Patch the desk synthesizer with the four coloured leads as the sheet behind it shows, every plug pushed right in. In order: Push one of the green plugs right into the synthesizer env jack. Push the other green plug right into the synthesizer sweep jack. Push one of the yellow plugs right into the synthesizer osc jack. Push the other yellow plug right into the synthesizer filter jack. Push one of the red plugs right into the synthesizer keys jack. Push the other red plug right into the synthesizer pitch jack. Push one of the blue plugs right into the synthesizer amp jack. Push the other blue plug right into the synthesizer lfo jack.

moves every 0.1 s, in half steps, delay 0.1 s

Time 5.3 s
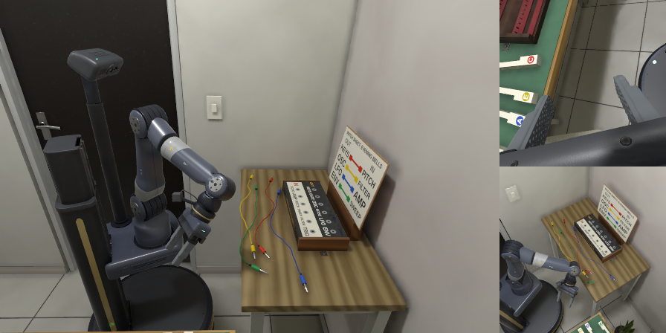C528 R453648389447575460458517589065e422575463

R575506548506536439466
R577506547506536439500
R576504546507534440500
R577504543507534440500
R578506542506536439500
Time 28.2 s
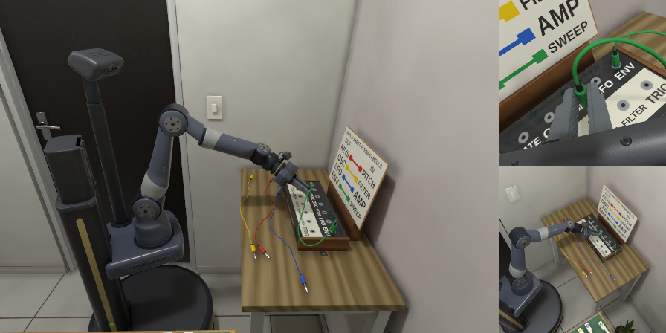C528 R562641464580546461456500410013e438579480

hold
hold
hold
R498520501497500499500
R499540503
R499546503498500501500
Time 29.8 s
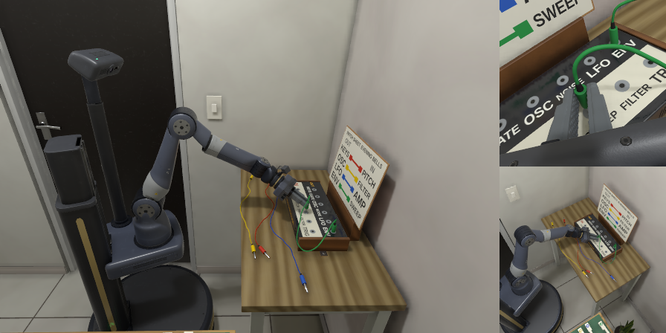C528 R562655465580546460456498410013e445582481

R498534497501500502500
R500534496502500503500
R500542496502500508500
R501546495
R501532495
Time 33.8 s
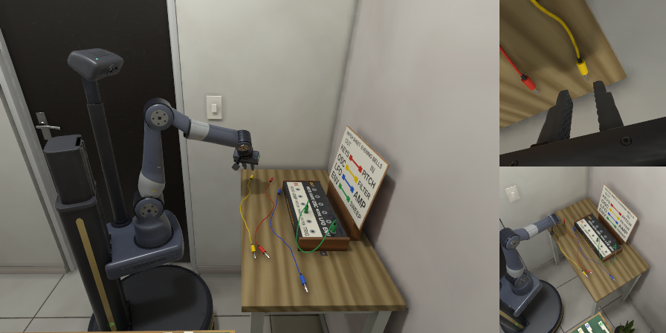C528 R507658540515583554403501525026e424575482

R501518509
R501508502501500502500
R499500498
hold
R500502500
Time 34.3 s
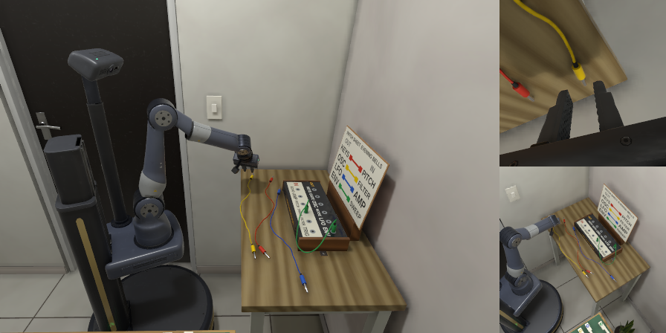C528 R507662542515582556403500526026e427576484

R508516509
R514532520
R514544524
R513548525
R509544523
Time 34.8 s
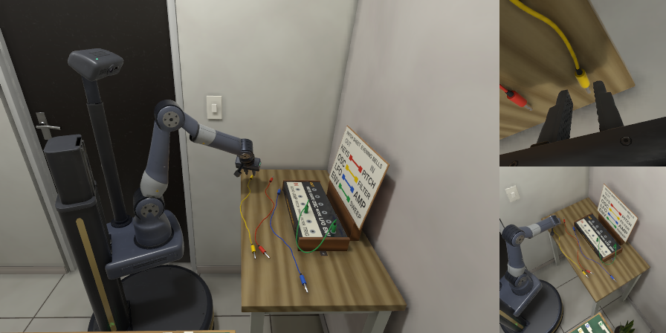C528 R510669547515582555403500526026e432577487

R505538520
R503528517
R503520512
R501510506
hold
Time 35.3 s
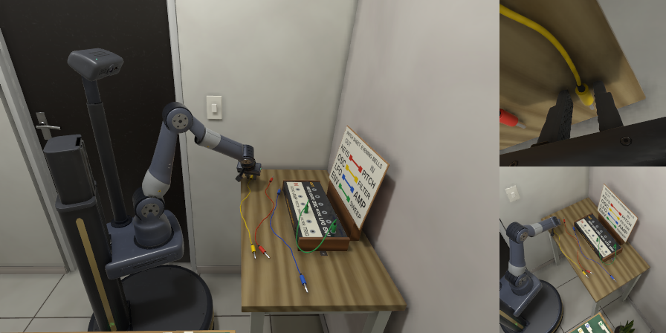C528 R511677551515582555403501526026e438580491

R499508503500498500474
hold
hold
R499508503499500503500
hold
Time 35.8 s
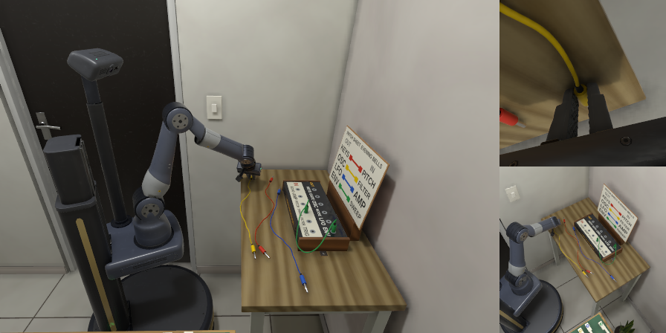C528 R511677551516582555403501526013e438580491

hold
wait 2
R503486501
R509462495498498501500
R521434485494494497500
R533420473485488490500
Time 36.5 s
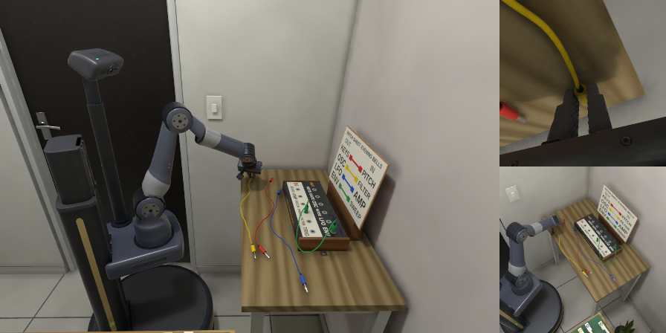C528 R512673551515582555403500525012e437580490

R546422464472478484500
R553438457460470480500
R559450454456468477500
R561454450455466475500
R564460448455466475500
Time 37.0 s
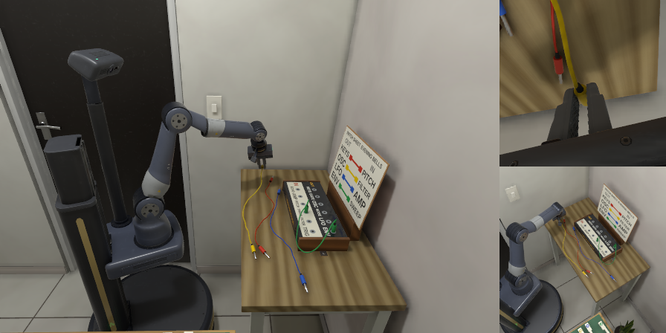C528 R525655541518592534402518501012e438580490

R568464446455466475500
R567468444455468475500
R568470441455468475500
R569474440455466475500
R568476439455466475500
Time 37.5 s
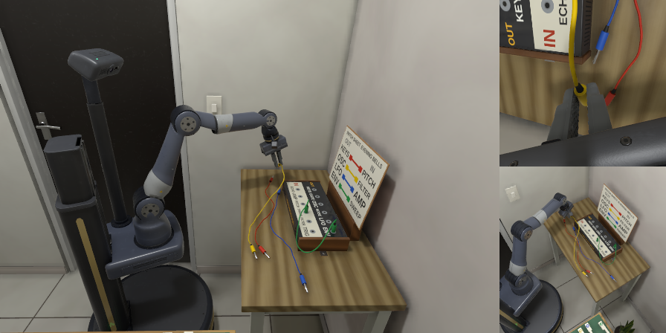C528 R543646526533594501413531461012e445584493

R566476435455466475500
R566476435457466474500
R564478435457466474500
R561482431455466475500
R560484429455468475500
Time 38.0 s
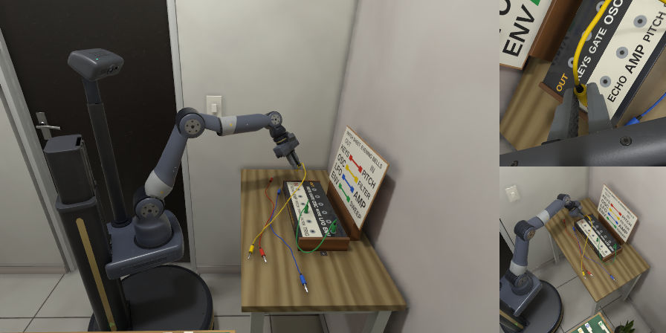C528 R561639509556580478438522425012e449586492

R557490427458468476500
R552502430467474480500
R546512433475480485500
R534522452486488492500
R520522472
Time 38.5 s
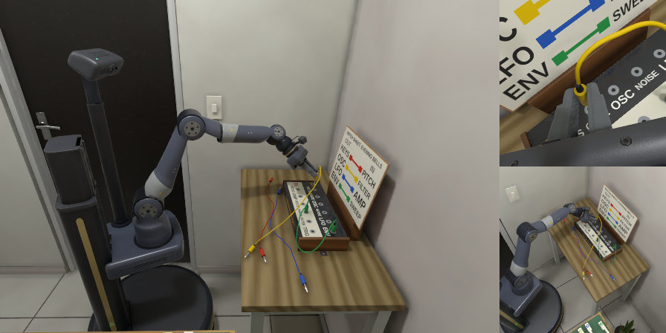C528 R576638490575559470463501407012e451586488

R509512488
R501504495
hold
hold
hold
